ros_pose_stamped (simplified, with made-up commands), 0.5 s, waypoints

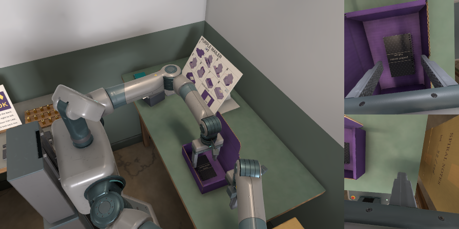R 498 -326 145, 0 0 -100, -6 -100 0, 0. L 522 -66 68, -1 1 -100, -100 6 1, 92. Base. Camera 118 -611 1118, 27 62 -74, 91 -41 -1
right_pose: {position: {x: 0.4976, y: -0.3257, z: 0.1447}, orientation: {x: -1.000, y: 0.029, z: 0.001, w: 0.000}}
right_gripper: {position: 0.0000}
left_pose: {position: {x: 0.5219, y: -0.0662, z: 0.0680}, orientation: {x: 0.685, y: -0.729, z: -0.004, w: 0.000}}
left_gripper: {position: 0.0925}
base: {forward: 0.0000, left: 0.0000, turn_left: 0.000}

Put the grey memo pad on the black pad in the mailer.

right_pose: {position: {x: 0.4977, y: -0.3254, z: 0.1452}, orientation: {x: -1.000, y: 0.029, z: 0.001, w: -0.001}}
right_gripper: {position: 0.0003}
left_pose: {position: {x: 0.5091, y: 0.0450, z: 0.1079}, orientation: {x: 0.575, y: -0.818, z: -0.001, w: 0.003}}
left_gripper: {position: 0.0955}
base: {forward: 0.0000, left: -0.0001, turn_left: 0.000}
